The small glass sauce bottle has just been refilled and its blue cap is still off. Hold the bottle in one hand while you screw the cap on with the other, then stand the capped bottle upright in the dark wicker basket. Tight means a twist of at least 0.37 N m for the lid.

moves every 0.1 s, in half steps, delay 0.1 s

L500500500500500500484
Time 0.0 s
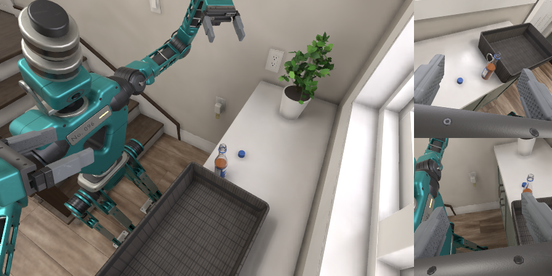C551 R437584313546540579587497451094e397631247 L516584419527544415407489465094e469624483

L495510491500504500500
L487528480497510499500
L480548465495518498500
L476564454492524498500
L477574446491528496500
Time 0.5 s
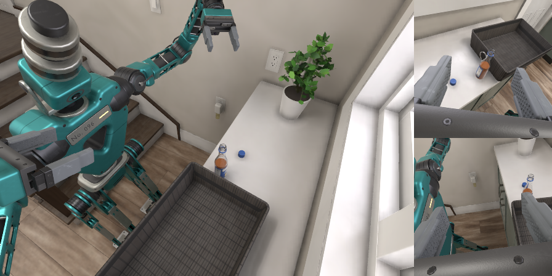C551 R437584313546540579587497451094e397631247 L512592413519542411404489475078e470630482

L479574443491528496500
L486574442492528498500
L495572441492528498500
L501572440492530498500
L506570442491530496500
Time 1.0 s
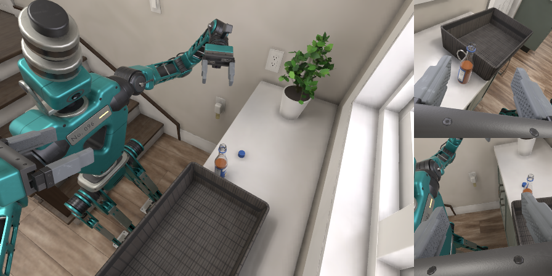C551 R437584313546540579587497451094e397631247 L509615395492533406401491505078e470648477

L512566440489530497500
L518564442489530497500
L524562445491528496500
L529560442492528498500
L532558443492528498500
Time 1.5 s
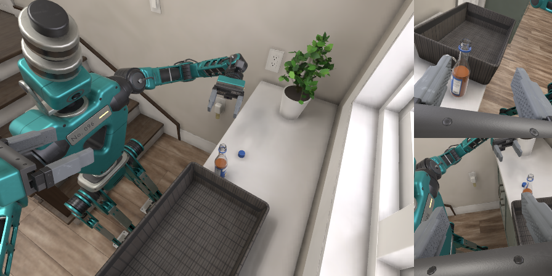C551 R437584313546540579587497451094e397631247 L513630380469525408405496531078e476649472

L530552447494526497500
L526544456496520497500
L520534466496514497500
L513522479496508497500
L507508492
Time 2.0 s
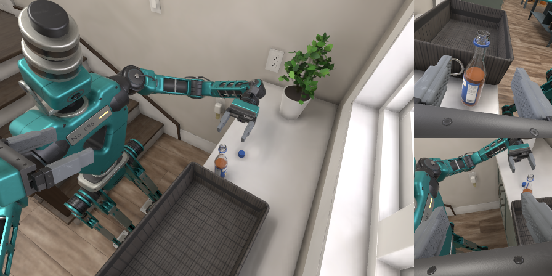C551 R437584313546540579587497451094e397631247 L520642368451521415413500550078e488658452

L502500499500500500500
hold
hold
L495520491
L489542481
L483560470
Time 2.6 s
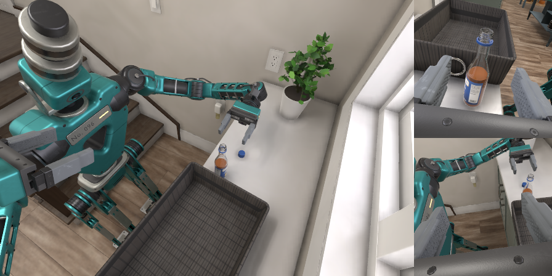C551 R437584313546540579587497451094e397631247 L520646366451521415414500550078e488661450

L477570460
L470572450
L467564445
L470548446
L472532454
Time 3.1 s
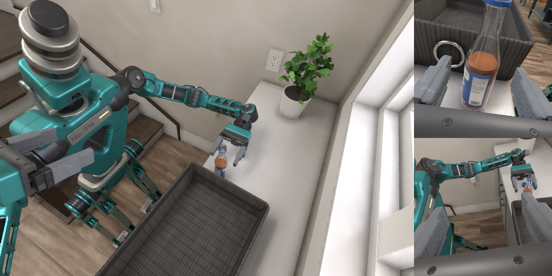C551 R437584313546540579587497451094e397631247 L513662355451521415414500550078e485668446

L479520466
L486514476
L493506488
hold
hold
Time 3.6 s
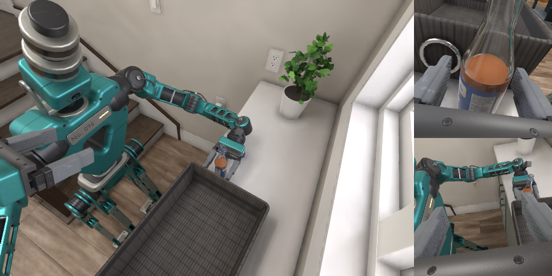C551 R437584313546540579587497451094e397631247 L508668346451521415414500550078e483672443

L500500500501500502460
L500500500501500502460
L500498500500500500460
L500498500500500500460
L500500500500500500460
L500500500500500500460
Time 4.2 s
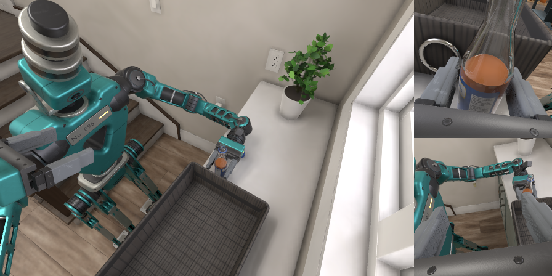C551 R437584313546540579587497451094e397631247 L508668346451521415414499550051e483672443

L500502500500500500490
L500502500500500500490
R504500503500500500460 L500498500500500500490
R521500513498504501460 L500478500
R542500529499506503460 L502454499499496498500
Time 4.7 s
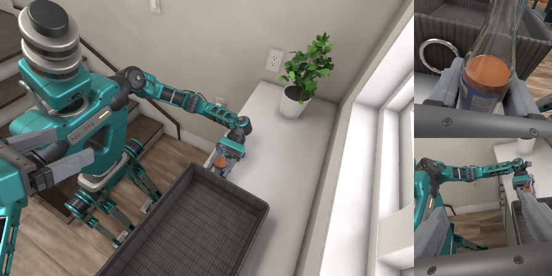C551 R437584313546540579587497451094e397631247 L508668346451521415414499550050e483672443

R563500547497510504460 L503426501499494498500
R580502556496514505468 L505410504500492500500
R584502560496514505500 L511408519500492500500
R585502562497514504500 L514420538500492500500
R587504561497514504500 L525444561500490500500
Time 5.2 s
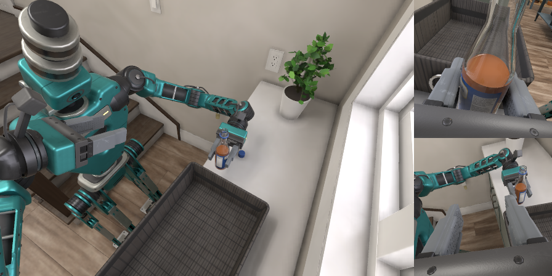C551 R457585327553545572581499441047e412621253 L510646349456521413411500545050e488663447

R586510559497512504500 L531468579498488501500
R586520559498514505500 L533484587498490501500
R583530559498514505500 L533490587500492500500
R580540556496514505500 L536494588500492500500
R576548554496514505500 L536494588500492500500
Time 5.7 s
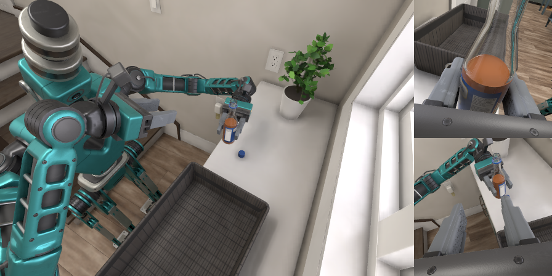C551 R478589342558549565574501433046e423616262 L518639369464521409407500536050e483658459

R573560548496516505500 L534492589500492500500
R567570542497518506500e539518540 L534492589500492500500
R561578539497520506500e535524538 L532494581500492500500
R555584536497520506500e529522534 L529496573500494500500
R547588531497518506500e524526530 L523498558500496500500
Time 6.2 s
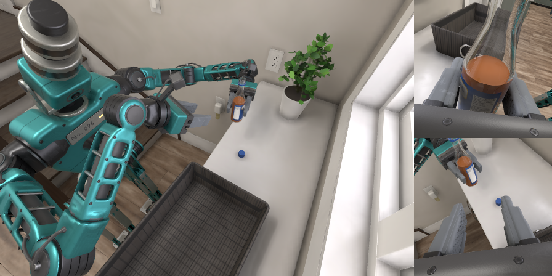C551 R498606355564555553563502422046e434618273 L527637393472521406404500529050e478652469

R543592528496516505500e521528529 L516496541500496500500e498492508
R541594528496514505500 L508498523e500500504
R541594525497514506500 Le500504500
R540592526497514506500
R538594527496514505500
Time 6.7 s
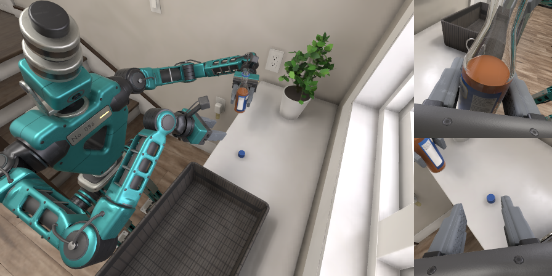C551 R510632364568561541550502414046e440627281 L531637403475521405403500526050e477650471

R540594526496514505500
R539592524496514505500
R536586523497512504500
R531576522497512504500
R525560516497510504500
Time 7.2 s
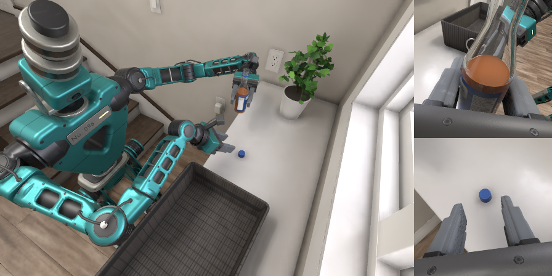C551 R521657371570565530539501408046e445637293 L531637403474521406403500526050e477650471

R519544513498506501500
R508524507
hold
hold
hold
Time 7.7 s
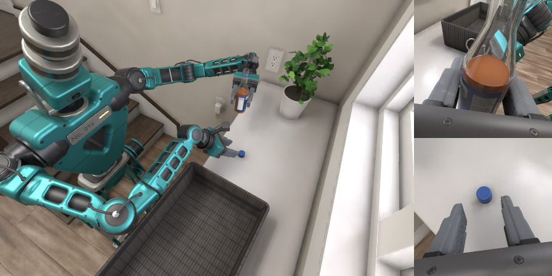C551 R525668374570567525534500406046e446641299 L531637403474521406403500526050e477650471

hold
R511510503
R525522507501502502500
R534534511
R540540514
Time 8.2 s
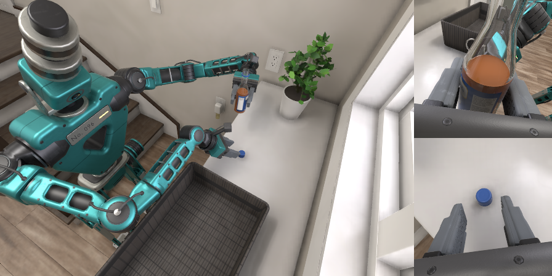C551 R528670374570567525533500406046e446641301 L531637403474521406403500526050e477650471

R537536513
R531530510
R522522506
R515514506
R506506503
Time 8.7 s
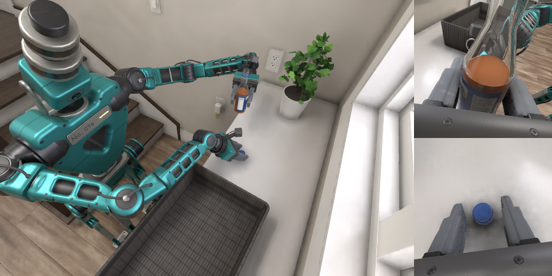C551 R537679377570567525533501406046e447644311 L531637403474521406403500526050e477650471

hold
hold
R500500500498500501460
R500500500498500501460
R500498500500500500460
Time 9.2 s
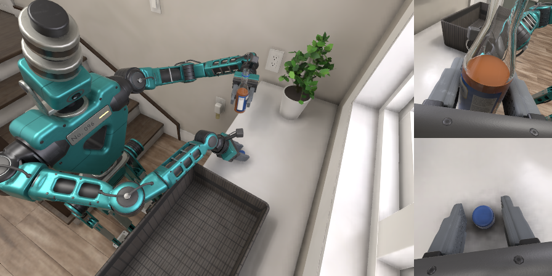C551 R538680378570567525533500406046e447644312 L531637403474521406403500526050e477650471

R500498500500500500460
R500500500500500500466
hold
R500496500
R500476500
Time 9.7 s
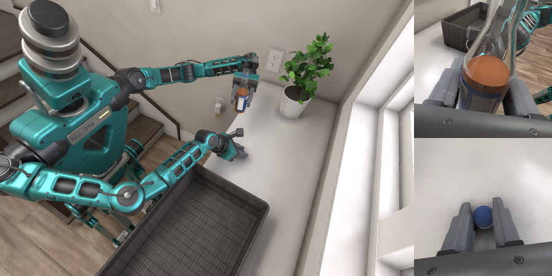C551 R538680378570567525533500406026e447644312 L531637403474521406403500526050e477650471

R498450501
R497424502
R497406502500502500500
R495400503500508500500
R495398503500510500500
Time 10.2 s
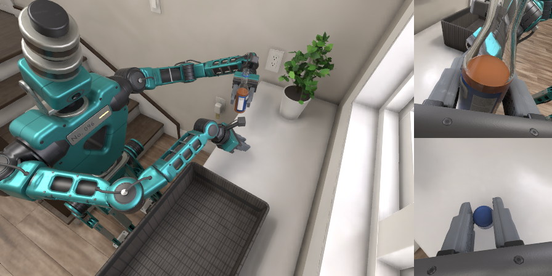C551 R537664378570567524533500406026e449636312 L531637403474521406403500526050e477650471

R494398501500510500500
R489400497500510500500 L498500497
R480402488500508500500 L487500480
R469408478500506500500 L475500459
R459418463500508500500 L464498435
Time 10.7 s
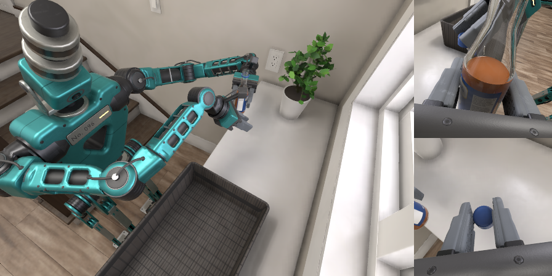C551 R533634377572568518524500403026e450618312 L529637400474521406403500526050e476651471

R450428452500510500500 L454500418
R443440443500510500500 L448500412
R437450437500510500500 L448500412
R432460432500510500500 L449500414
R431468431498510501500 L449500414
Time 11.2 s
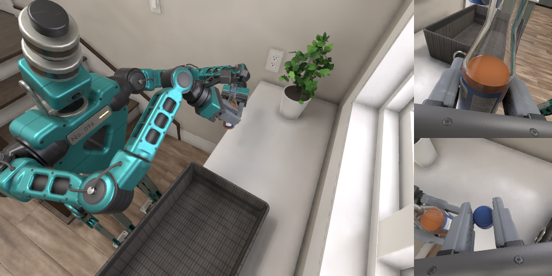C551 R520617364573567512516500401026e447611300 L517637379474521406403500526050e476655470

R431470431498510501500 L450498411
R431470431501510502500 L450498411
R430472429501508502500 L449500414
R430472429500508500500 L449500414
R431472431498508501500e451474438 L450500411502498499500
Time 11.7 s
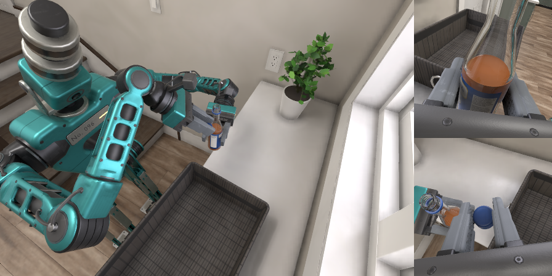C551 R499607343574567505506500400026e437608279 L502637353474521406403500526050e482659460

R431470431499508503500e433452434 L450500411
R429470430501508502500e428458437 L451498413
R430470432501508502500e424464442 L451498413
R437472437500508500500e431474451 L450500411
R444476444500506500500e436482460 L448500412
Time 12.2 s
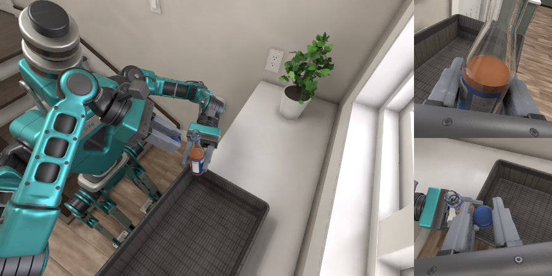C551 R481600326574567500499500400026e421599265 L489637331475521406403500526050e490661446

R455482456499506503500e441480469 L454500418
R465488467e456488479 L460500428
R483506482500502500500e478504485 L469500444
R497524495 L478500457
R500526500 L489500476
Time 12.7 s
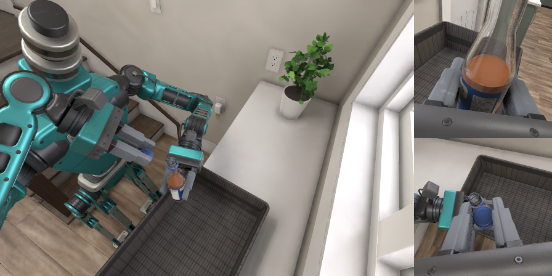C551 R470596315574567496495500400026e408596257 L477638310475521406403500526050e494663426

R500518500 L496500493
R501508502
hold
hold
hold
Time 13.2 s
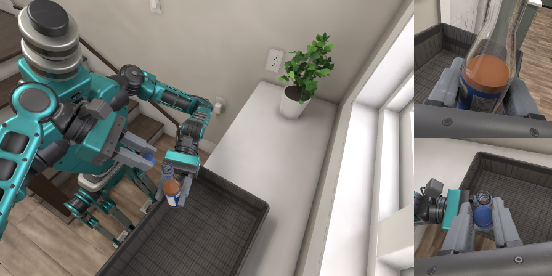C551 R470600315574567496495500400026e408598256 L476638307475522406403500525050e494663422

R511502499
R524502498
R536504498
R542504497
R533508498
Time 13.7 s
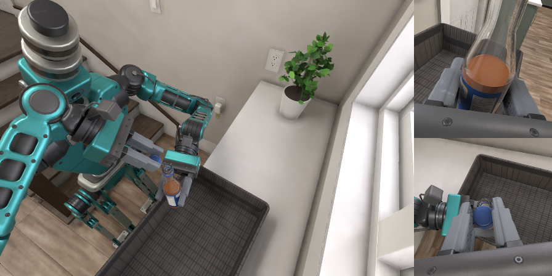C551 R475601315574567496495500400026e410599257 L476638307475522406403500525050e494663423

R518512499
R506508499
hold
R500500500
hold
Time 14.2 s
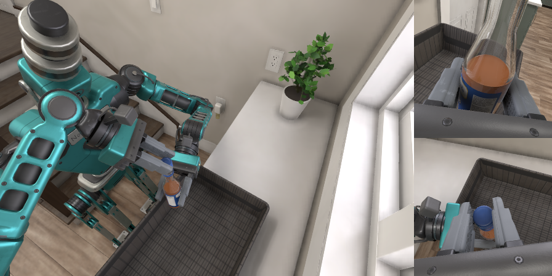C551 R480603314574567496495500400026e412600258 L476638307475522406403500525050e494663423

hold
R501502502
hold
R500506500
R498508501
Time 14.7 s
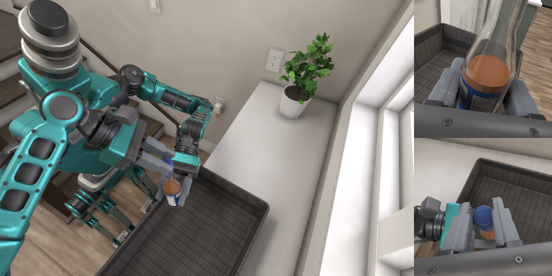C551 R480603315574567496495500400026e412601257 L476638307475522406403500525050e494663423

R498510501
R500508500
R500508500
R500510500
R500510500
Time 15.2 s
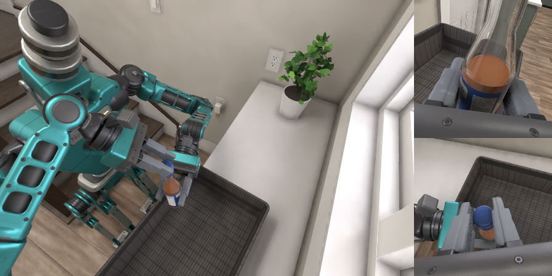C551 R480605315574567496495500400026e412602257 L476638307475522406403500525050e494663423

R500508500
R500508500
R500510500
R500514500
R500516500
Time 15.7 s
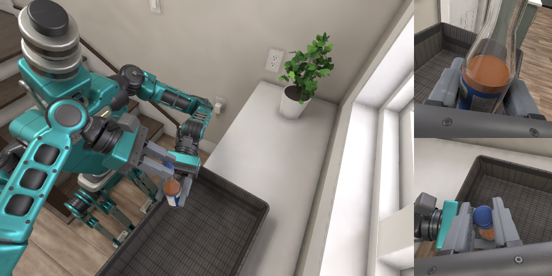C551 R480607315574567497495500400026e412603256 L476638307475522406403500525050e494663423

R500498500 L500498500
hold
hold
hold
hold
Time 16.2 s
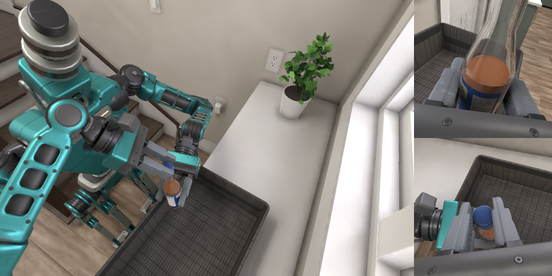C551 R480607315574567496495500400026e412603257 L476638307475521406403500525050e494663423

hold
R498500501500500500517
hold
R500500500
hold
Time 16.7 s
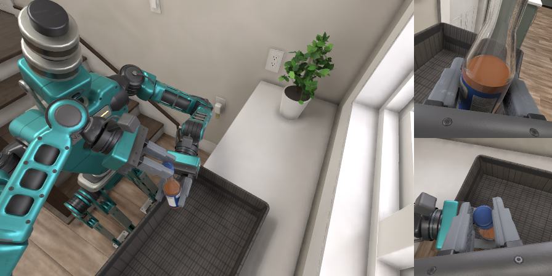C551 R480607315574567496495500400030e412603256 L476638307475521406403500525050e494663423

hold
hold
R498502501490490510500
R498506501467462535500
R498508501451438552500
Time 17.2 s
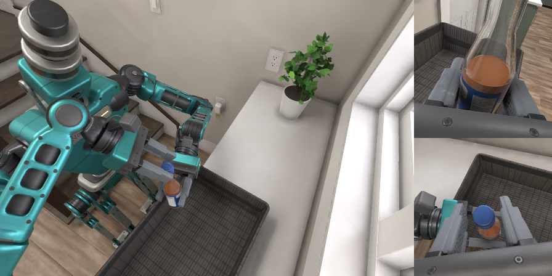C551 R480608315572569497498497400043e412602257 L476638307475522406403500525050e494663423

R497508502452424557500e523452537
R494508501459416557500e508434539
R493506499468412557500e503426546
R493504499476410555500e508432555
R493502499487408551500e512444558
